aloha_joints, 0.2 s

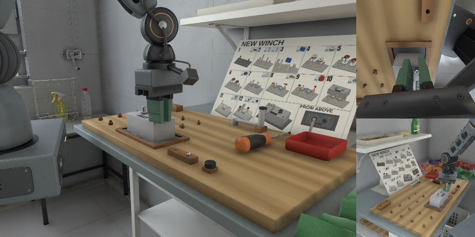R joints 5 11 131 0 39 -125, 390 -31 85, 0 0 -100, -87 -49 0, 14. Torso joints 449. Camera 234 -589 219, 33 92 -24, 94 -34 0
[0.094, 0.191, 2.280, 0.004, 0.676, -2.185, 0.15, 0.449]

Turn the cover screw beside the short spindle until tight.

[0.079, 0.196, 2.272, -0.005, 0.671, -2.661, 0.15, 0.449]
